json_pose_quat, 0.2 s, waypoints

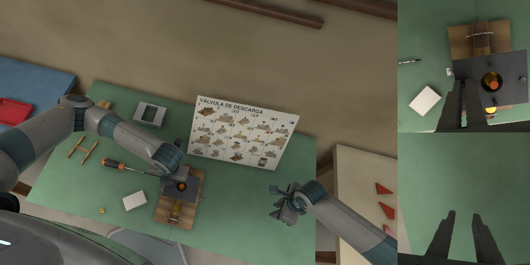R 427 -435 147, 0 0 -100, 99 -12 0, 31. L 373 -24 141, 0 0 -100, 16 -99 0, 7. Base. Camera 165 -131 1037, 45 8 -89, 36 -93 10
{"right": {"position": [0.427, -0.435, 0.147], "rotation": [0.001, 0.750, 0.662, -0.002], "gripper": 0.031}, "left": {"position": [0.373, -0.024, 0.141], "rotation": [0.001, 0.997, 0.079, -0.001], "gripper": 0.007}, "base": [0.000, 0.000, 0.000]}

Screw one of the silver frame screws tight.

{"right": {"position": [0.427, -0.434, 0.148], "rotation": [0.002, 0.750, 0.662, -0.002]}, "left": {"position": [0.372, -0.023, 0.141], "rotation": [0.000, 0.977, -0.211, -0.001], "gripper": 0.000}}
